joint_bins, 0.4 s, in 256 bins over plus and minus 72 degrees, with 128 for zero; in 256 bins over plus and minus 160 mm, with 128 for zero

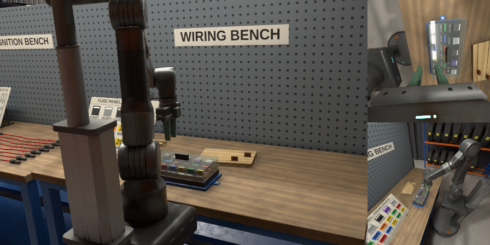R joints -26 13 110 0 57 116, 379 82 212, 1 0 -100, 100 0 1, 34. Torso joints 541. Base. Camera -820 -650 659, 84 47 -27, 47 -88 -6

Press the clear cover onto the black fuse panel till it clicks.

126 125 130 128 129 130 78 128 128 128 128
